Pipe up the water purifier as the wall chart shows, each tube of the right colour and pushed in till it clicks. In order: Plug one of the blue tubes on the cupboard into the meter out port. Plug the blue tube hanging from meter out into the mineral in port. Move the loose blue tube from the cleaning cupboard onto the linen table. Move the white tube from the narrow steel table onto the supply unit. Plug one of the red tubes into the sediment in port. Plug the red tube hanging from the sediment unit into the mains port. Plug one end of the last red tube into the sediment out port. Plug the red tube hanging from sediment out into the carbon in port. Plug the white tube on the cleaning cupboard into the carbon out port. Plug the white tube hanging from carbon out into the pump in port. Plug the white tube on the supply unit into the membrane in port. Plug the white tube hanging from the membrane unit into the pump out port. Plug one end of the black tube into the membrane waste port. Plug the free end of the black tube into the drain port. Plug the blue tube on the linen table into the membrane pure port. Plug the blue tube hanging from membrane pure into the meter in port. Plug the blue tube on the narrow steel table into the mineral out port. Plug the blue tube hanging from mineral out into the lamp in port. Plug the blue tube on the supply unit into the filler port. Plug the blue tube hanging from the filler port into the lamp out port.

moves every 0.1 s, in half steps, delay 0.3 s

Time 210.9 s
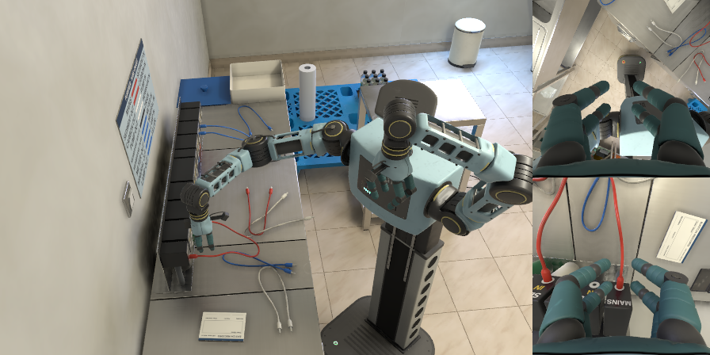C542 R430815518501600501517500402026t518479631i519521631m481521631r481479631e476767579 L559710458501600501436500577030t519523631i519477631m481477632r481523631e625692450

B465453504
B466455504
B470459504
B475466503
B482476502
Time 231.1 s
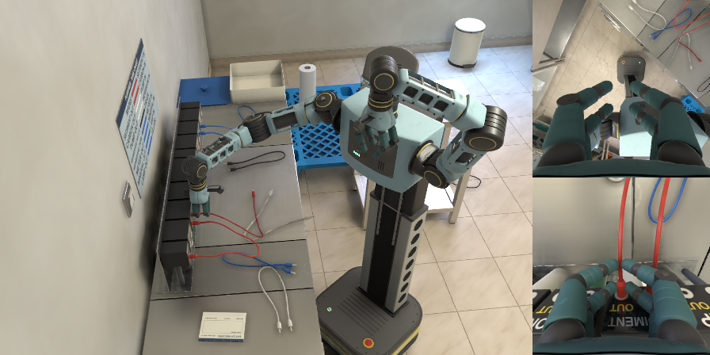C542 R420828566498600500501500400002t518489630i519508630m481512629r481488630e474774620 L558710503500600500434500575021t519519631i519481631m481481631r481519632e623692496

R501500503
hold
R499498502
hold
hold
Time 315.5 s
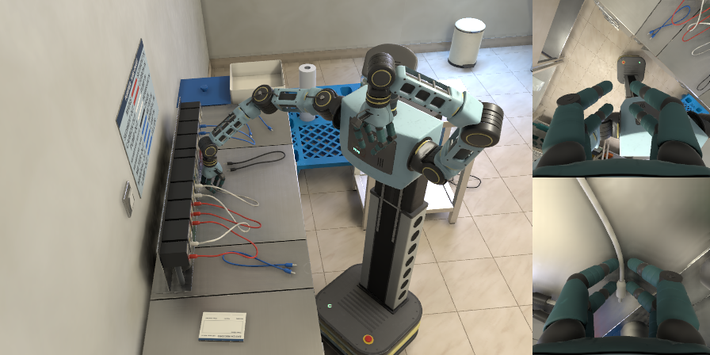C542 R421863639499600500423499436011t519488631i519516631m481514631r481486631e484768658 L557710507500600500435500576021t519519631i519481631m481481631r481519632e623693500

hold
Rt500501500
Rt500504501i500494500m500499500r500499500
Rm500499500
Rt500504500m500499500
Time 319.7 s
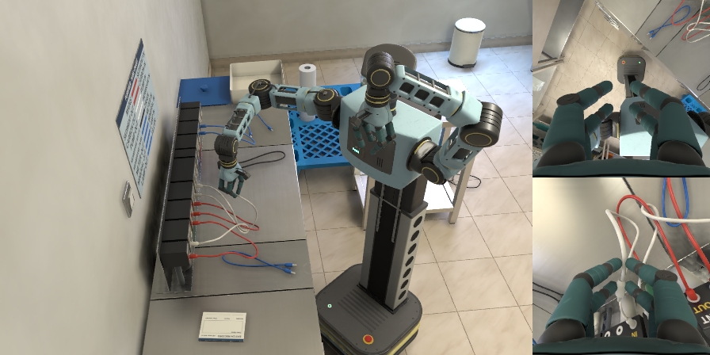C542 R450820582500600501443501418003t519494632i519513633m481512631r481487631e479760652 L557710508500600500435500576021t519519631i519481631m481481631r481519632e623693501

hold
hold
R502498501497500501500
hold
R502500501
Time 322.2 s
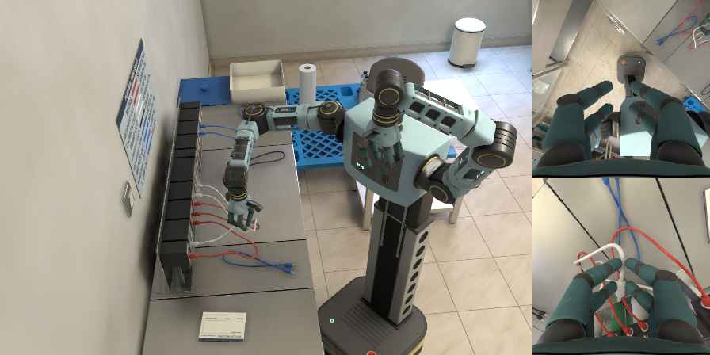C542 R459820544500600500448500415003t518494632i519513633m481512631r481487631e475763618 L558710488500600500435500576021t519519631i519481631m481481631r481519632e625693480

hold
hold
R483502502500482500500
R462508499500462500500
R438516496499440502500 L503500499
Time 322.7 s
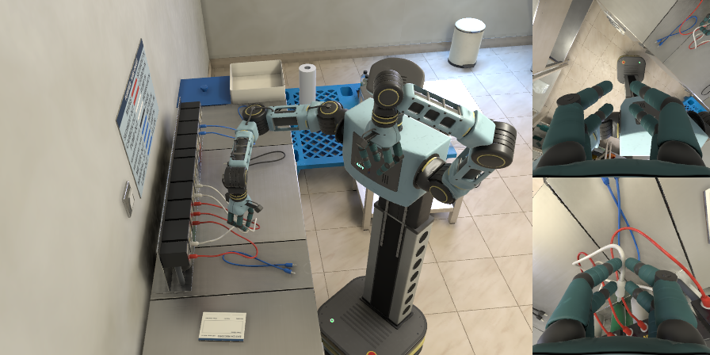C542 R459820543500600501448501415003t519494632i519513633m481512631r481487631e475763618 L558710487500600500435500576021t519519631i519481631m481481631r481519632e624693481

R422520496499428502500
R413522496499418502500
R411522496498420504500
R416522495498440504500
R427520496498464504500
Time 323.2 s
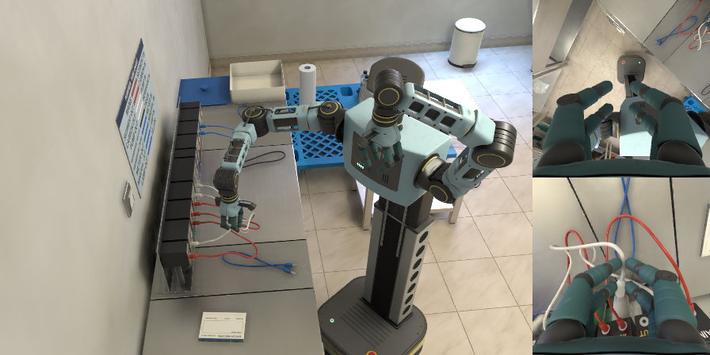C542 R449823543500600500477500403003t519494632i519513633m481512631r481487631e474763615 L558710487500600500435500576021t519519631i519481631m481481631r481519632e624693480

R452512496501484503500
R478506499501494503500
hold
R502498501
hold
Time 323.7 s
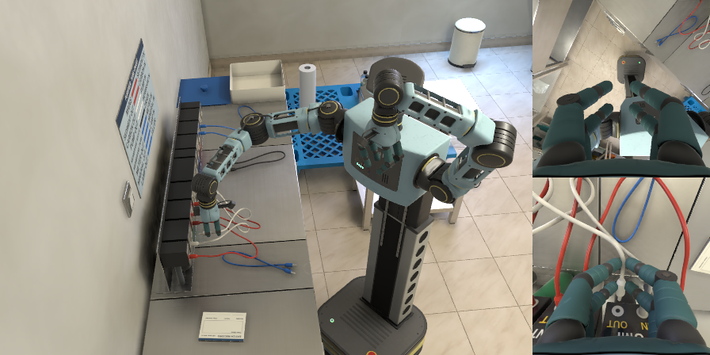C542 R431828543500600500518500402003t519494632i519513633m481512631r481488631e474765606 L558710488500600500435500576021t519519631i519481631m481481631r481519632e625693481

R503498499499500502500
R503498499
hold
hold
hold
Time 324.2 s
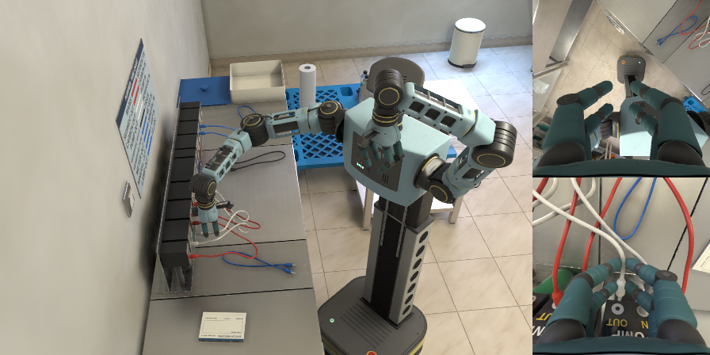C542 R430828543499600500518500402003t519494632i519513633m481512631r481488631e474765606 L558710488500600500435500576021t519519631i519481631m481481631r481519632e625693481

hold
hold
R496498500499502497500
R487498499500504496500
R481498497500506496500
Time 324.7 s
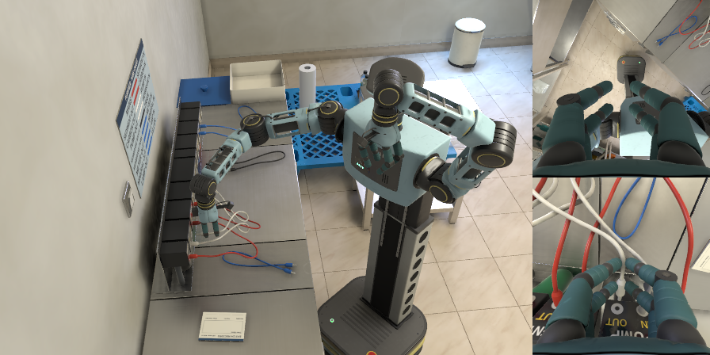C542 R430828542498600500519500402003t519494632i519513633m481512631r481488631e474765606 L558710488500600500435500576021t519519631i519481631m481481631r481519632e625693481

R480498498500508496500
R483498498
R487498499
R488498500
R488498500
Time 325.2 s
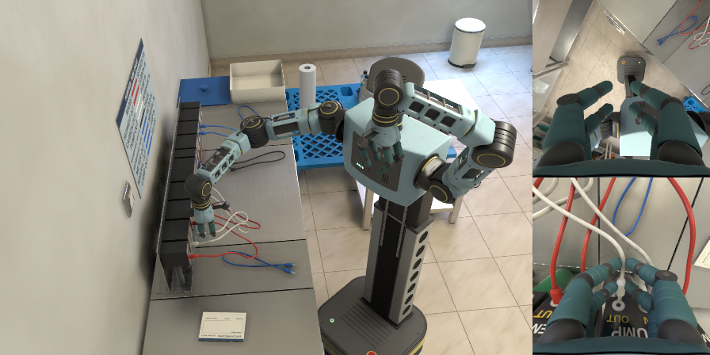C542 R427828542502600500515500401003t519494632i519513633m481512631r481488631e474765602 L558710487500600500435500576021t519519631i519481631m481481631r481519632e624693481

R488498500
Ri500475488m500488494r500511494
Rr500512494
hold
hold
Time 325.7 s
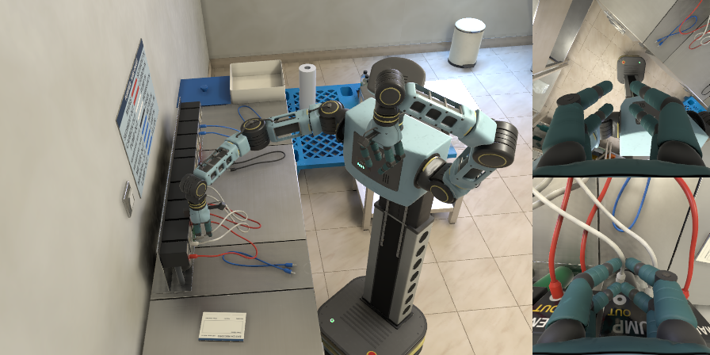C542 R424828542502600500514499401003t519494632i519513633m481505628r481494628e474765599 L559710488500600500435500576021t519519631i519481631m481481631r481519632e625693480

Rm500487494
hold
R502498501
R504498502
R504498502
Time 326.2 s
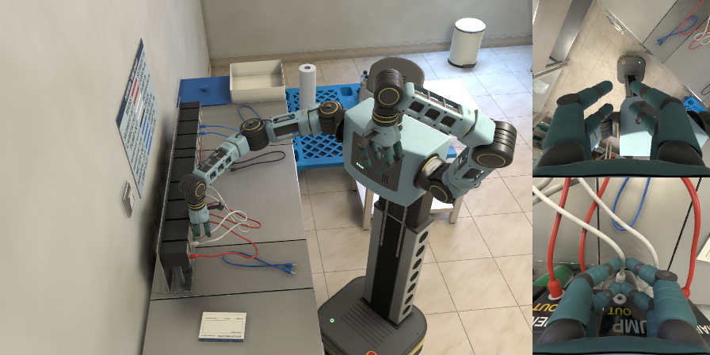C542 R424828542502600500514499401003t519494632i519513633m481505628r481494628e474765599 L558710488500600500435500576021t519519631i519481631m481481631r481519632e625693481

hold
hold
hold
hold
R515498502
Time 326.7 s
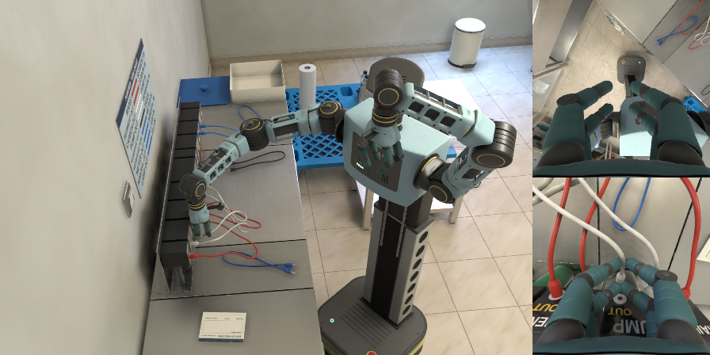C542 R424828542502600500514499401003t519494632i519513633m481505629r481494628e474765599 L558710488500600500435500576021t519519631i519481631m481481631r481519632e625693481

R527498501
R536498501502500501500e499494522
R536498501
R526498503
R515498502
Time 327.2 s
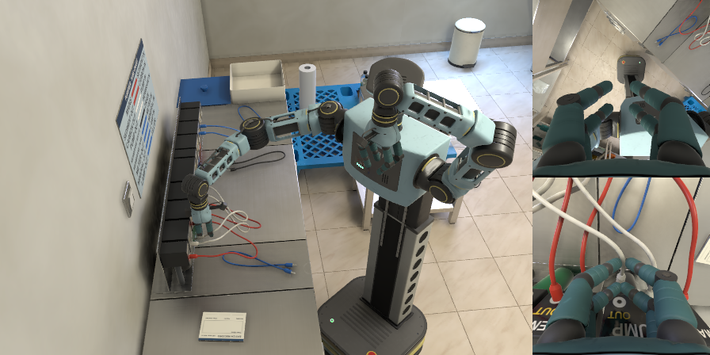C542 R426828542502600500514500401003t519494632i519513633m481505629r481494628e474765601 L558710487500600500435500576021t519519631i519481631m481481631r481519632e625693481

hold
hold
hold
hold
Rm500506502r500493502
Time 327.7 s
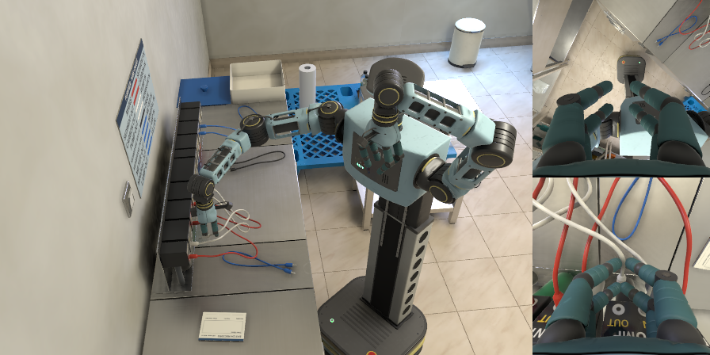C542 R430828542501600501514500401003t519494632i519513633m481505629r481494628e473765604 L558710488500600500435500576021t519519631i519481631m481481631r481519632e624693481

Rm500505501r500494502
hold
Rm500505501r500495501
Rm500505501r500495501
Rm500505501r500495501
Rm500505500r500495500
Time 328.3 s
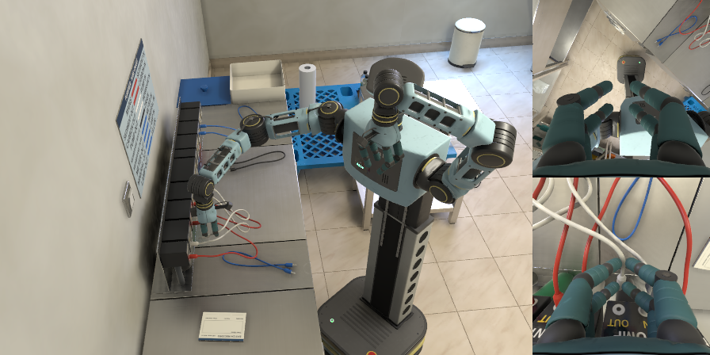C542 R430828542502600501514500401003t519494632i519513633m481509630r481489630e473765604 L558710488500600500435500576021t519519631i519481631m481481631r481519632e624693481

Rm500505500r500495500
Rm500505500r500495500
Rm500506501
hold
hold
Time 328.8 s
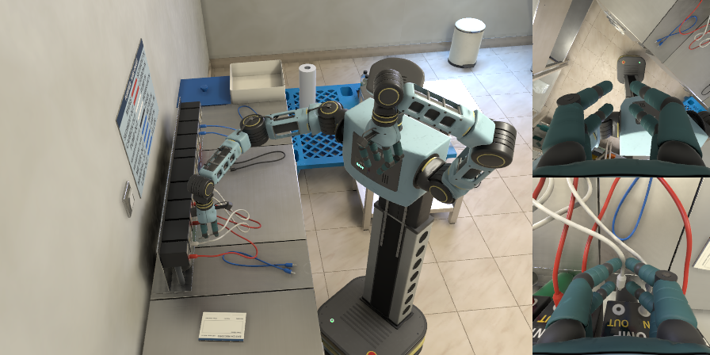C542 R430828542502600501514500401003t519494632i519513633m481515630r481482631e473765604 L558710488500600500435500576021t519519631i519481631m481481631r481519632e624693481

R503480499
R503460499499500502500
R503438499
R503426499499498502500
R504418500499498502500
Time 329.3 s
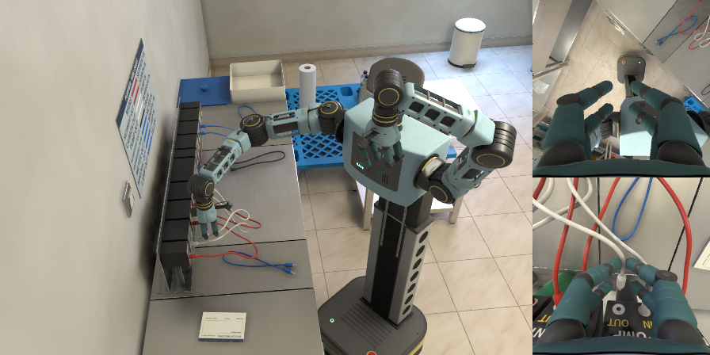C542 R430827542502600501514500401003t519494632i519513633m481521631r481479631e473764604 L558710488500600500435500576021t519519631i519481631m481481631r481519632e624693481

R503416499
R489422499
R474436497
R463460498
R459482496
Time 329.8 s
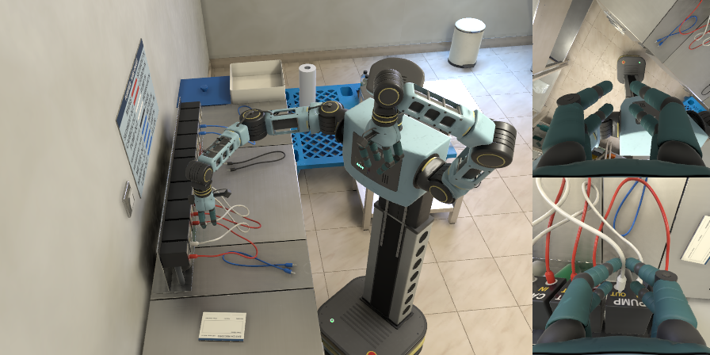C542 R430811542500600499515499401003t519494632i519513633m481521631r481479631e473759606 L558710488500600500435500576021t519519631i519481631m481481631r481519632e624693481

R471502498
R488512498
R499518502
R504520502
R504522502
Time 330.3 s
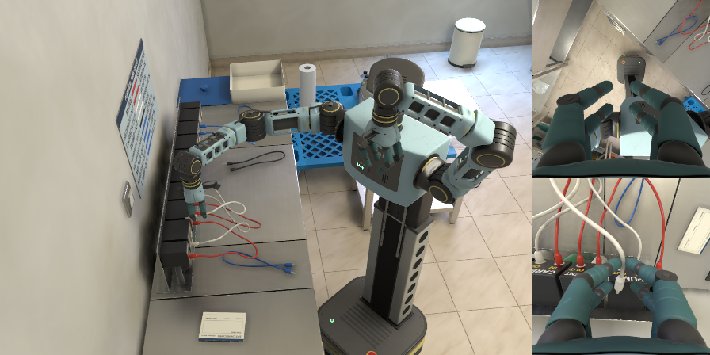C542 R422803541501600500515500401003t519494632i519513633m481521631r481479631e473756599 L558710487500600500435500576021t519519631i519481631m481481631r481519632e624693481

R503522499
R503522499
R503520499
R502520501
R504520502499500502500
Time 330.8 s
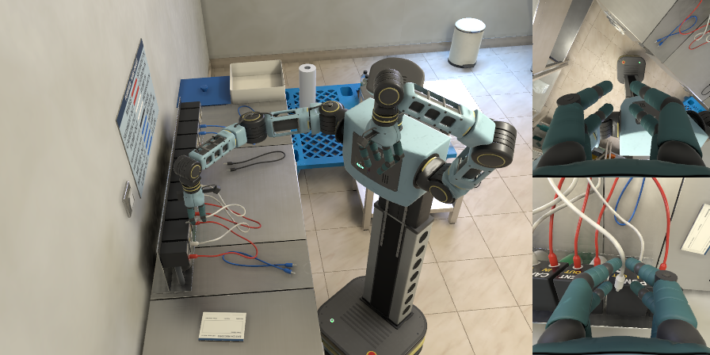C542 R422808541500600500515500401003t519494632i519513633m481521631r481479631e473758599 L558710488500600500435500576021t519519631i519481631m481481631r481519632e624693481

hold
hold
R502500501
hold
hold
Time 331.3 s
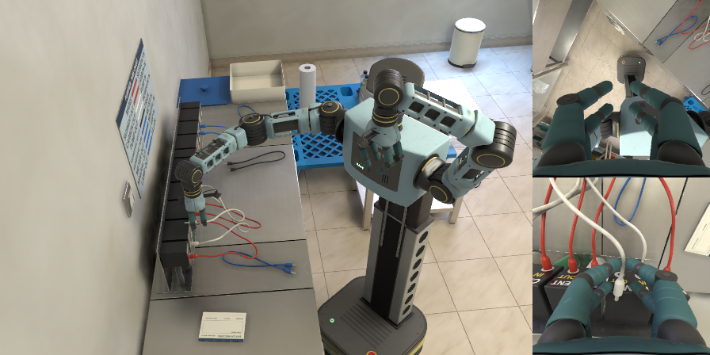C542 R422813541500600500515500401003t519494632i519513633m481521631r481479631e473760599 L558710488500600500435500576021t519519631i519481631m481481631r481519632e624693481

Rt500503499i500496498m500495500r500505500
hold
Rm500494500
Rm500494500r500505500
Ri500496499m500495500r500505500
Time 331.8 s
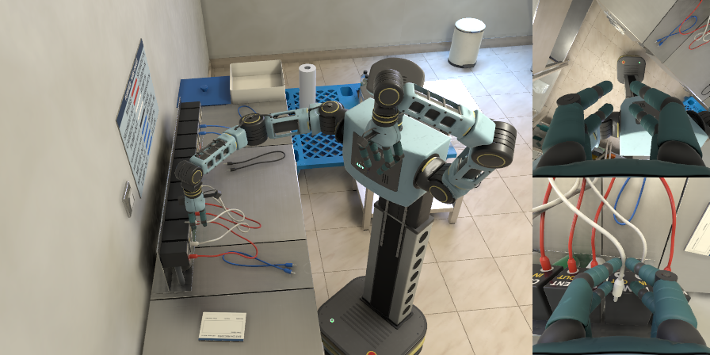C542 R422813541500600499515500401003t519494632i519513633m481519631r481481631e473760599 L558710487500600500435500576021t519519631i519481631m481481631r481519632e624693481

Rm500494500r500505500
Rm500494500r500499500
Rt500506498i500491497m500494498r500506498
Rt500511495i500483493m500487494r500514495
R509496500t500516492i500477489m500481490r500521491e498492499
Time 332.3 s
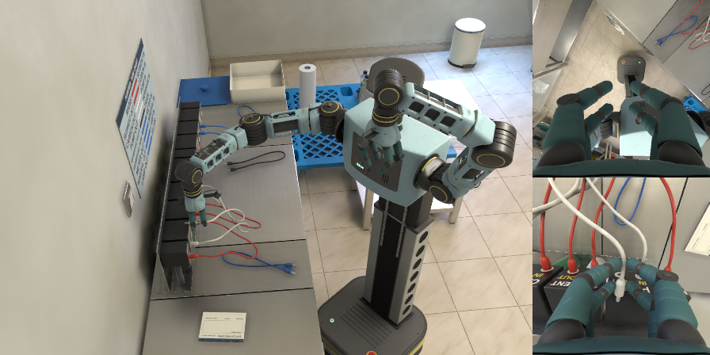C542 R422813541500600499515499401004t519494632i519514633m481513632r481485632e473760599 L558710488500600500435500576021t519519631i519481631m481481631r481519632e624693481

R520490502501498498500i500475488m500480490r500521491
R535490503m500481490r500521490
R553496504501496498500
R548516504501496498500
R530540503501496498500
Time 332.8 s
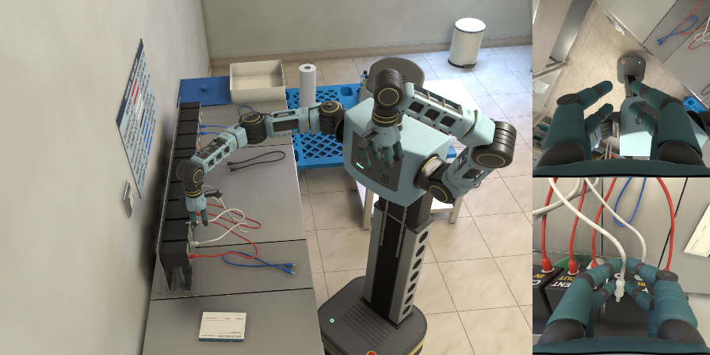C542 R423812541500600500516500401003t519494632i519514633m481511631r481486631e473759600 L558710487500600500435500576021t519519631i519481631m481481631r481519632e624693481

R511558501499496497500
R502566501499496497500
R497562501499496497500
R499550502501496498500
R501532503r500520491
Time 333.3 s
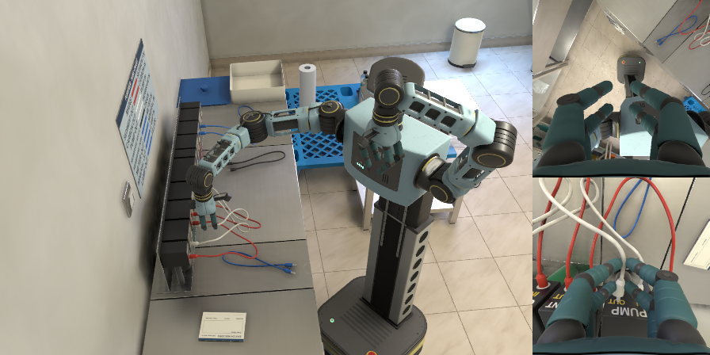C542 R430820542501600500519500402003t519494632i519514633m481511631r481486631e473761605 L558710488500600500435500576021t519519631i519481631m481481631r481519632e624693480

R504516502
hold
hold
hold
hold
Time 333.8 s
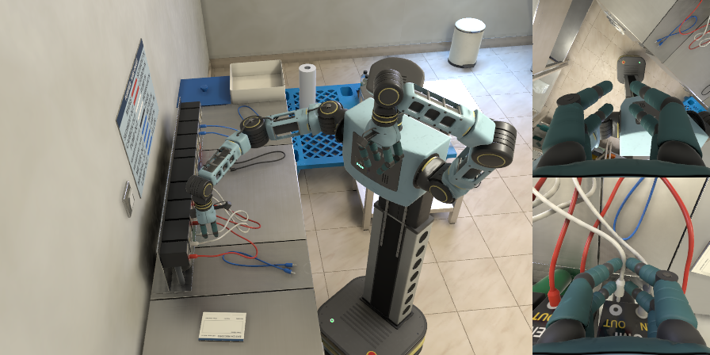C542 R429829542502600501521500402003t518494632i519514633m481511631r481486631e474765603 L558710488500600500435500576021t519519631i519481631m481481631r481519632e625693481

R494496499499502502500
R487496499
R483496498499504502500
R482496499499504502500
R485498498
R489498499
R491498500
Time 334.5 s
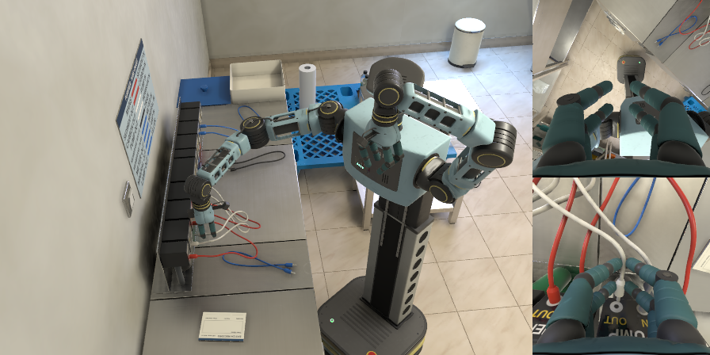C542 R427828542502600500519500402003t518494632i519514633m481511631r481486631e474765602 L558710488500600500435500576021t519519631i519481631m481481631r481519632e625693481

R491498500
hold
hold
hold
hold
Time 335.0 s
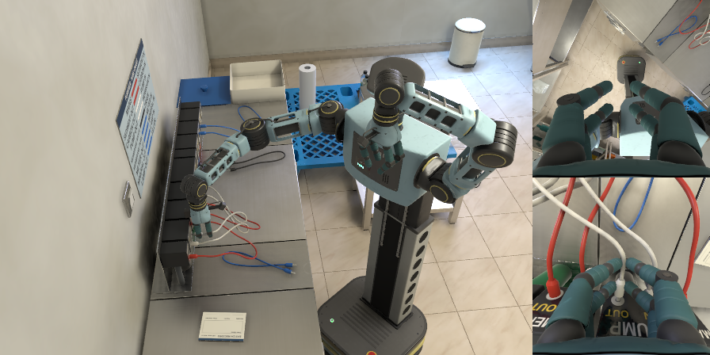C542 R424828542501600500518500402003t518494632i519514633m481511631r481486631e474765599 L559710488500600500435500576021t519519631i519481631m481481631r481519632e624693480

R491502500500506500500t500522487i500467481m500472484r500529484
R484504500500510500500t500527483i500461474m500466477r500535478
R479504497499514502500t500527482i500460473m500466476r500536477
R474504497501516503500
R468504496
R463504498
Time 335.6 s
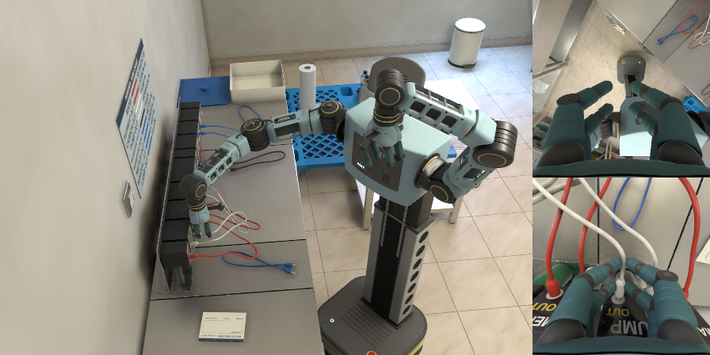C542 R423828541502600500515500401003t518494632i519513632m481511631r481487631e474765597 L559710488500600500435500576021t519519631i519481631m481481631r481519632e624693480

R466506499
R475506500499502502500
R484506500
R490508501
R493508501
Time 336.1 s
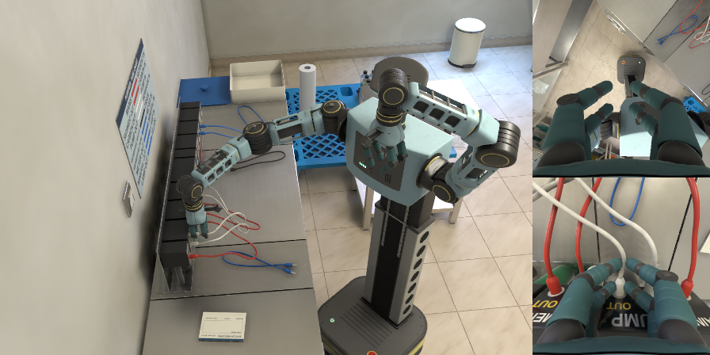C542 R421828541501600501509501400003t518494632i519513632m481510630r481486631e474765592 L560710488500600500435500576021t519519631i519481631m481481631r481519632e624693480

hold
hold
hold
R497506501
R504506502
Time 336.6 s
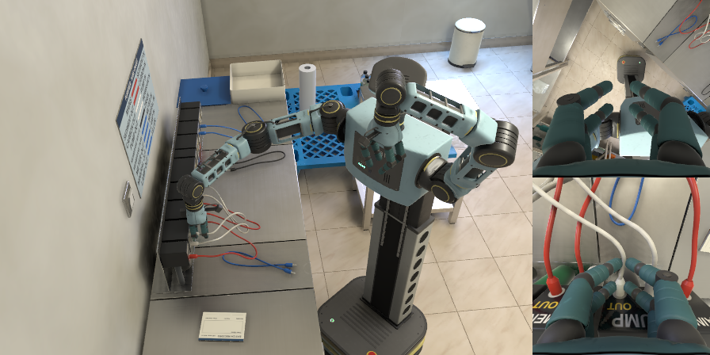C542 R421828541501600500508500400003t518494632i519513632m481510630r481487631e474765594 L559710488500600500435500576021t519519631i519481631m481481631r481519632e624693480

R506506501
hold
hold
hold
hold
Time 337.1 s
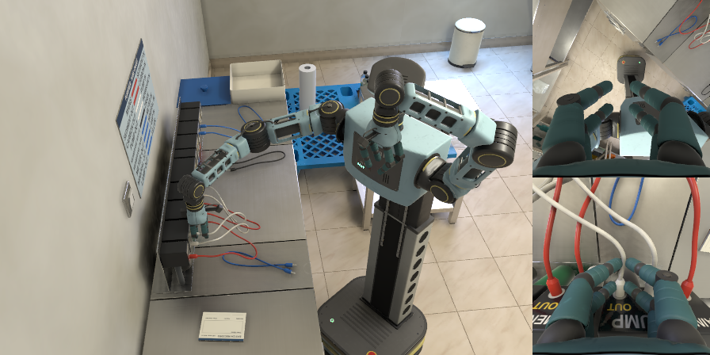C542 R421828541500600500508500400003t518494632i519513632m481510630r481487631e474765596 L558710487500600500435500576021t519519631i519481631m481481631r481519632e624693480

hold
R502504501i500461474m500467478r500535478
R497504501t500518488i500470482m500476485r500527485
Rt500500496i500490494m500495496r500508496
Rt500487499i500506499m500509501r500494500
Rt500485500i500510499m500511501r500492500
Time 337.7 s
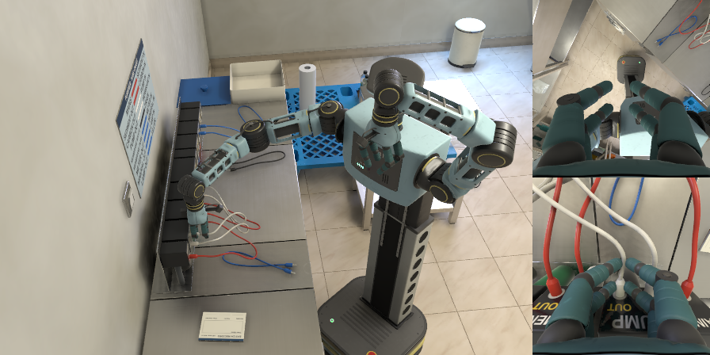C542 R421828541500600500508500400003t518494632i519513632m481510630r481487631e474765597 L558710488500600500435500576021t519519631i519481631m481481631r481519632e624693480

R500498500t500485500i500512500m500512501r500492500
R511472501t500493500i500507500m500507500r500494500e496484511
R525444505t500499500i500502500m500502500r500498500e493474526
R540428506m500499500
R549432507r500501500
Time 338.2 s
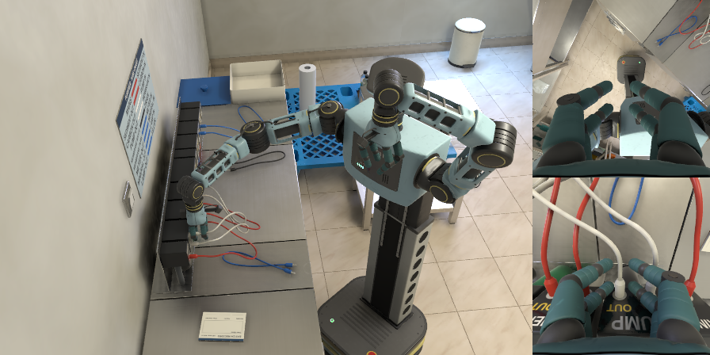C542 R421829541500600500508500400023t519480631i519519631m481520631r481480631e474766596 L558710487500600500435500576021t519519631i519481631m481481631r481519632e624693480

R537454504
R520480502
hold
hold
hold
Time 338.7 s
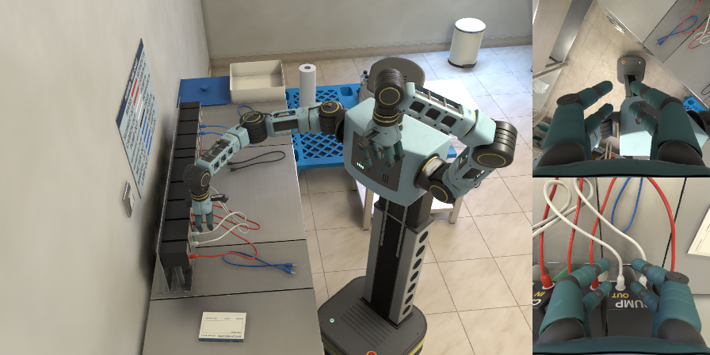C542 R428816542500600500508500400027t519478631i519521631m481521631r481478631e473761604 L559710488500600500435500576021t519519631i519481631m481481631r481519632e625693481

B499499500
B495494500
B488485500
B480474500
B473465499
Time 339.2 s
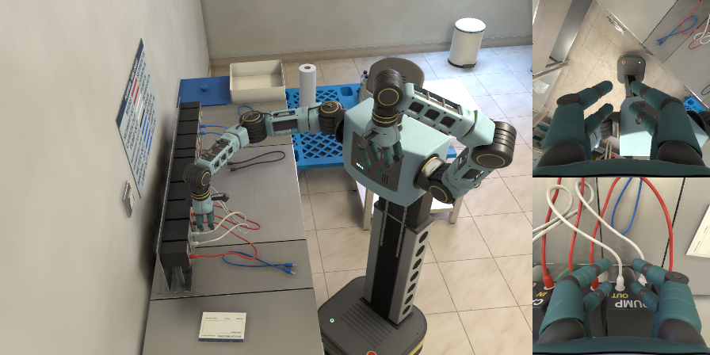C542 R428816542500600500508500400027t519479631i519521631m481521631r481479631e473760604 L558710487500600500435500576021t519519631i519481631m481481631r481519632e625693481

B467458499
B464453499
B463452499
B464454500
B468459500
